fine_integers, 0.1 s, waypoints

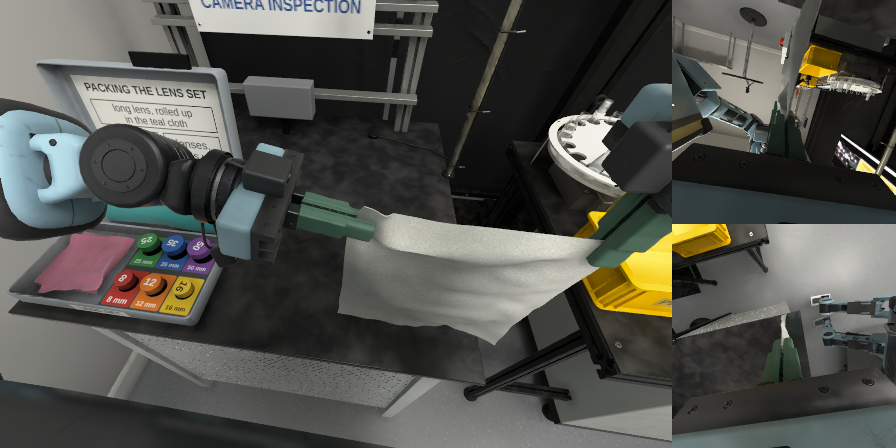R 376 -206 264, -3 -4 -100, -100 -1 3, 2. L 381 10 257, 0 -97 -23, 100 0 -1, 2. Base. Head 8 50. Camera 203 11 468, 64 9 -77, 14 -99 0
37642,-20616,26443,21923,-21767,146,190,38113,1011,25666,13680,13851,-10984,191,0,0,0,1398,8716

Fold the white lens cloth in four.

38107,-20944,25204,21338,-21330,-843,0,38641,690,24412,13653,13888,-11012,0,4,17,3,1298,8712
